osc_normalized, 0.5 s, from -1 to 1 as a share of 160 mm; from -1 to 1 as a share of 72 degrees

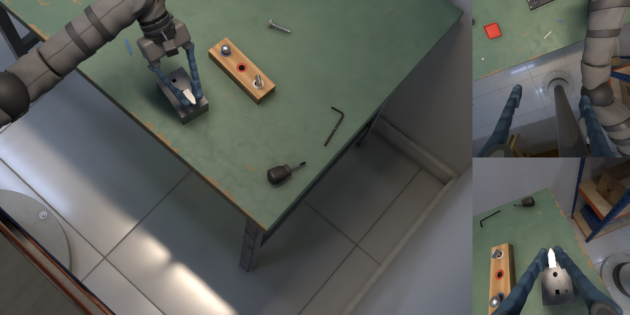R 607 -387 82, -14 -61 -78, -97 25 -2, 14. L 415 -31 303, 0 0 -100, -50 -87 0, 124. Camera 176 -845 1304, 30 22 -93, 66 -75 3

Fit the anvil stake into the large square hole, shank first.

[0.000, -0.001, -0.067, 0.000, 0.000, 0.000, 1.00, 0.000, 0.000, 0.000, 0.000, 0.000, 0.000, -1.00]
